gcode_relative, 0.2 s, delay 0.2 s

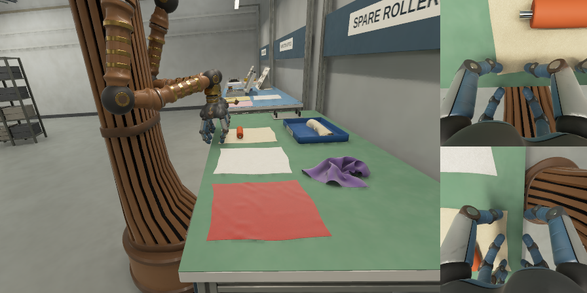R 317 -65 839, 1 0 -100, -70 72 0, 70, tips 0 -44 179, 45 0 179, 0 45 179, -45 0 179. L 319 108 838, 0 0 -100, 70 -72 0, 69, tips 0 44 179, 45 0 179, 0 -45 179, -44 0 179. Base. Camera 433 -1133 1186, -9 93 -34, 100 7 -7

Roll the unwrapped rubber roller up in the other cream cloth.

T1 G91 G1 X1.8 Y0.5 Z0.1 A0.0 B0.0 C0.0 S58.1
T1 M100 (thumb) 0.0 2.1 0.1
T1 M100 (index) -1.5 0.0 0.0
T1 M100 (middle) 0.0 -1.5 0.0
T1 M100 (ring) 1.5 0.0 0.0
T2 G91 G1 X2.0 Y-0.6 Z0.0 A0.0 B0.0 C0.0 S58.9
T2 M100 (thumb) 0.0 -1.5 0.0
T2 M100 (index) -1.5 0.0 0.0
T2 M100 (middle) 0.0 1.4 -0.1
T2 M100 (ring) 1.5 0.0 0.0
